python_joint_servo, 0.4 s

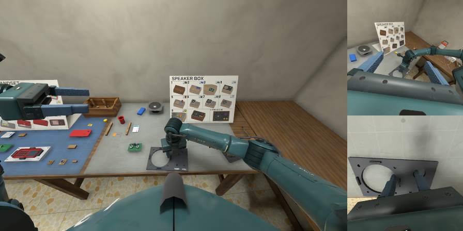R joints 52 12 -76 86 -126 91 56, 414 1 12, -1 0 -100, 23 -97 -1, 47. L joints 16 39 30 130 -76 91 -9, 368 242 388, 45 -83 -32, -84 -52 16, 110. Torso joints 438. Base. Head 0 43. Camera 112 0 569, 73 0 -68, 0 -100 0
right.servo_j([0.909, 0.211, -1.333, 1.505, -2.205, 1.594, 0.974])
right.gripper.move(0.047)
left.servo_j([0.286, 0.677, 0.526, 2.267, -1.323, 1.581, -0.163])
left.gripper.move(0.110)
torso.move(0.438)
base.move(0.000, 0.000, 0.000)
head.move(0.001, 0.751)

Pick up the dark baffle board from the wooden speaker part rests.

right.servo_j([0.916, 0.221, -1.325, 1.522, -2.192, 1.609, 0.975])
right.gripper.move(0.036)
left.servo_j([0.276, 0.682, 0.521, 2.268, -1.356, 1.576, -0.166])
